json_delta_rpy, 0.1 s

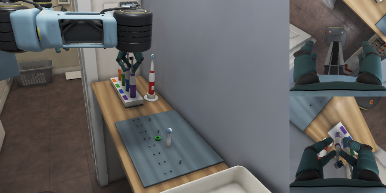R 480 -259 179, 2 0 -100, -29 96 -1, 22, tips 19 -19 131, 19 19 131, -19 10 128, -19 -10 128. L 281 -34 278, 0 0 -100, 0 -100 0, 112, tips 19 66 131, 19 -66 131, -19 -66 131, -19 66 131. Base. Camera -175 -763 494, 73 48 -48, 56 -83 2

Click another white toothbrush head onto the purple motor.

{"right": {"position": {"x": 0.0, "y": 0.0, "z": 1.9}}, "left": {"position": {"x": 0.3, "y": 0.4, "z": 0.0}}}
